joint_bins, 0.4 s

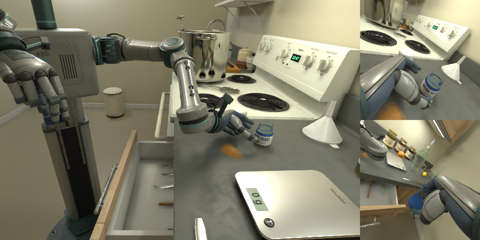R joints 126 54 71 123 51 64 -136, 536 -62 316, 26 9 -96, 91 32 28, 33, tips 15 20 122, 24 69 123, 6 67 122, -8 28 64, -17 31 56. L joints 96 37 62 70 -5 135 -37, 647 429 191, 59 66 -47, 74 -67 0, 76, tips 15 -2 122, 23 -93 122, 6 -93 123, -8 -31 78, -18 -32 71. Torso joints 775. Camera 966 -78 489, -73 53 -44, 58 82 3

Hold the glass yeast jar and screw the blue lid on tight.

128 128 128 128 128 128 128 51 128 128 128 128 128 128 128 128 128 128 128 128 128 128 128 113 122 139 97 133 101 132 177 128 124 128 128 134 129 127 132 128 128 128 128 128 128 128 128
